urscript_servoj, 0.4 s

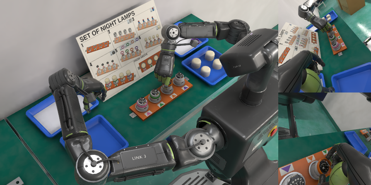R joints 84 30 -80 92 119 -81 -64, 404 -36 57, -2 0 -100, -58 82 1, 25, tips 16 19 106, 17 75 108, 6 44 64, -10 41 57, -22 41 52. L joints 112 70 -96 92 129 -83 -55, 431 313 170, -2 -1 -100, -17 98 0, 40, tips 15 -9 124, 15 -84 125, 7 -43 74, -10 -40 66, -22 -39 59. Torso joints 288. Base. Camera -256 712 1106, 50 -44 -75, -66 -75 0
servoj([1.4614, 0.5227, -1.3977, 1.6124, 2.0751, -1.4062, -1.1200]) # right
rq_move(188) # right
set_thumb([0.016, 0.019, 0.106]) # right
set_index([0.017, 0.075, 0.108]) # right
set_middle([0.006, 0.044, 0.064]) # right
set_ring([-0.010, 0.041, 0.057]) # right
set_little([-0.022, 0.041, 0.052]) # right
servoj([1.9588, 1.2167, -1.6826, 1.6057, 2.2571, -1.4568, -0.9533]) # left
rq_move(150) # left
set_thumb([0.015, -0.009, 0.124]) # left
set_index([0.015, -0.084, 0.125]) # left
set_middle([0.007, -0.043, 0.074]) # left
set_ring([-0.010, -0.040, 0.066]) # left
set_little([-0.022, -0.039, 0.059]) # left
set_torso([0.288])
set_base([0.000, 0.000, 0.0000])

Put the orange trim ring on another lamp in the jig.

servoj([1.4334, 0.5248, -1.4060, 1.6149, 2.0527, -1.3892, -1.1343]) # right
rq_move(228) # right
set_thumb([0.016, 0.022, 0.106]) # right
set_index([0.017, 0.070, 0.106]) # right
set_middle([0.006, 0.045, 0.065]) # right
set_ring([-0.011, 0.042, 0.057]) # right
set_little([-0.021, 0.041, 0.052]) # right
set_middle([0.007, -0.043, 0.075]) # left
set_little([-0.021, -0.039, 0.059]) # left
set_base([0.000, 0.000, -0.0001])
